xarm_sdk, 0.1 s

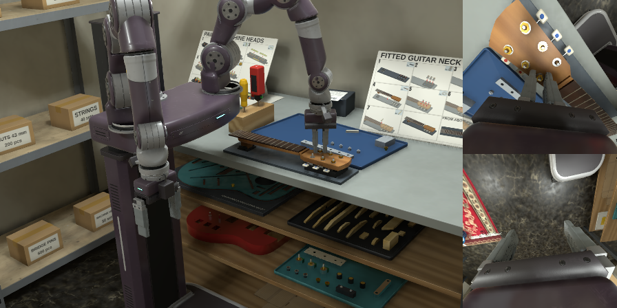R 301 -338 86, 0 0 -100, 0 100 0, 94. L 351 305 66, 0 1 -100, -83 -55 -1, 19. Base. Camera 1237 -1153 767, -60 70 -39, 77 64 -5
right.set_servo_cartesian([300.7, -337.8, 86.4, 179.9, -0.1, -180.0])
right.set_gripper_position(850)
left.set_servo_cartesian([350.8, 305.5, 66.1, -179.6, 0.2, -56.3])
left.set_gripper_position(168)
base.move(0.0, 0.0, 0.0)

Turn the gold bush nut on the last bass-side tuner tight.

right.set_servo_cartesian([300.8, -337.7, 86.4, 180.0, -0.2, -180.0])
left.set_servo_cartesian([350.5, 306.2, 66.4, -180.0, -0.1, -29.3])
base.move(0.2, 0.0, 0.0)
